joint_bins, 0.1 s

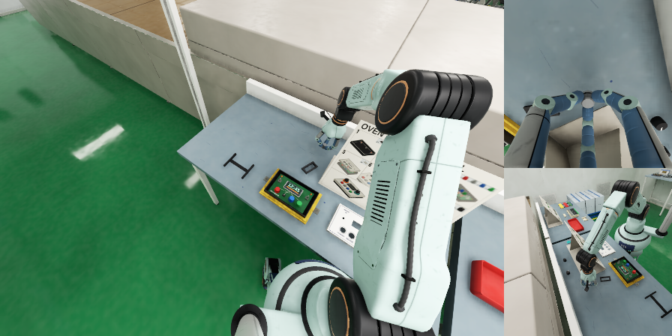R joints 6 45 79 1 50 83, 584 -63 906, 0 0 -100, 0 -100 0, 15, tips 0 -16 146, 13 7 146, -13 7 146. Torso joints 300. Base. Camera 38 218 1536, 51 6 -86, 12 -99 0

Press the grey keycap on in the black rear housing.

128 128 128 128 128 128 1 128 128 128 128 128 128 128 128 128 128 128 128 128
